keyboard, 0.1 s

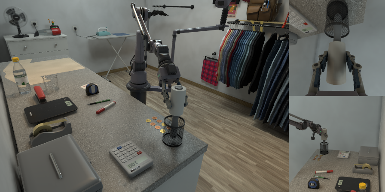R 125 312 572, 21 62 -76, 97 0 26, 51. Camera 488, 1 45 89, 100 -2 0

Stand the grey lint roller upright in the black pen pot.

> f4 x6
